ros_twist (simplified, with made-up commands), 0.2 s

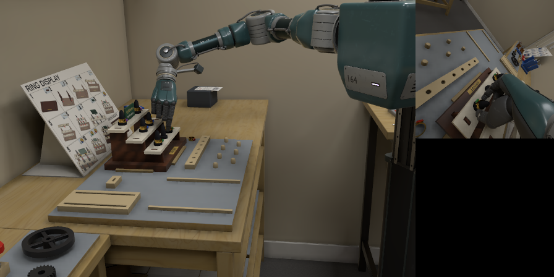R 417 -496 97, 11 -4 -99, 31 95 0, 12, tips 15 27 124, 15 64 126, 7 44 67, -10 41 60, -21 41 54. Base. Camera 782 802 478, -34 -89 -30, -93 37 -4

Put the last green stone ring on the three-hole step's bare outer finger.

twist: {linear: {x: 0.001, y: 0.000, z: 0.002}, angular: {x: 0.00, y: 0.00, z: 0.00}}
gripper: {position: 0.019}
thumb: {thumb_x: 0.000, thumb_y: -0.010, thumb_z: 0.000}
index: {index_x: 0.000, index_y: 0.022, index_z: -0.005}
middle: {middle_x: 0.001, middle_y: -0.002, middle_z: 0.012}
ring: {ring_x: 0.000, ring_y: -0.003, ring_z: 0.017}
little: {little_x: -0.005, little_y: 0.004, little_z: 0.005}
cmd_vel: {linear: {x: 0.000, y: 0.000}, angular: {z: 0.00}}
